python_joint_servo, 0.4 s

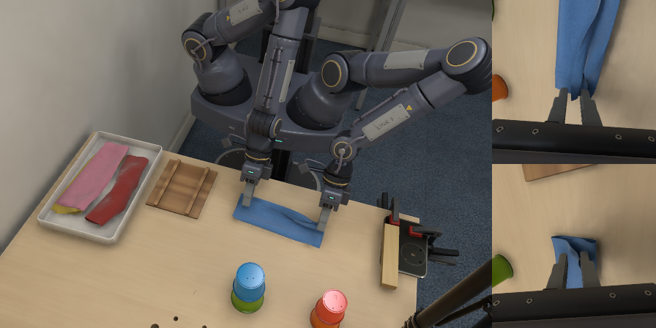R joints -78 68 -39 119 69 3 75, 382 41 31, 45 0 -89, -89 -2 -45, 18. L joints 46 40 37 137 -130 38 9, 391 248 34, 45 0 -89, -89 0 -45, 18. Torso joints 445. Base. Camera 1049 193 988, -63 -16 -76, -31 95 6
right.servo_j([-1.365, 1.182, -0.685, 2.083, 1.212, 0.053, 1.308])
right.gripper.move(0.018)
left.servo_j([0.811, 0.690, 0.644, 2.396, -2.268, 0.667, 0.164])
left.gripper.move(0.018)
torso.move(0.445)
base.move(0.000, 0.000, 0.000)

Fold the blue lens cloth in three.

right.servo_j([-1.472, 1.176, -0.760, 2.125, 1.207, 0.124, 1.357])
left.servo_j([0.839, 0.617, 0.676, 2.456, -2.259, 0.651, 0.191])
